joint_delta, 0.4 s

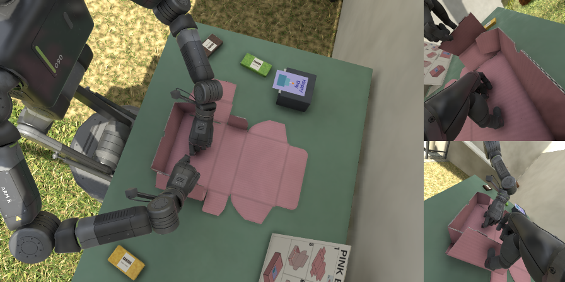R joints 34 45 -41 92 96 -69 -63, 419 -167 121, 0 20 -98, 7 98 20, 29, tips 16 16 107, 16 77 108, 6 44 74, -10 40 66, -21 39 60. L joints 42 21 -69 78 71 -52 -43, 414 -12 -1, 0 0 -100, -9 100 0, 29, tips 16 -17 107, 16 -78 107, 6 -44 74, -10 -40 66, -21 -39 60. Torso joints 377. Base. Camera 544 -383 1153, -7 32 -94, 96 29 3

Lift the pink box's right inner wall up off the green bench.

R514429464516434534571499t500501500i500500500m500500500r500500500l500500500 L496497498489502504492502t500501500i499499502m500500500r500500500l500500500 B500500500
